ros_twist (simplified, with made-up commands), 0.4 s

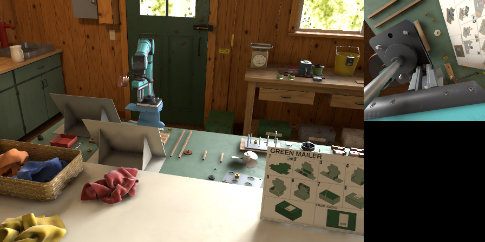R 602 141 281, 1 0 -100, 98 -21 1, 12. Base. Camera 2323 780 967, -89 -20 -41, -22 97 2

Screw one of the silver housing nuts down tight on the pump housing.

twist: {linear: {x: 0.007, y: 0.001, z: 0.000}, angular: {x: 0.00, y: 0.00, z: 1.29}}
gripper: {position: 0.027}
cmd_vel: {linear: {x: 0.000, y: 0.000}, angular: {z: 0.000}}
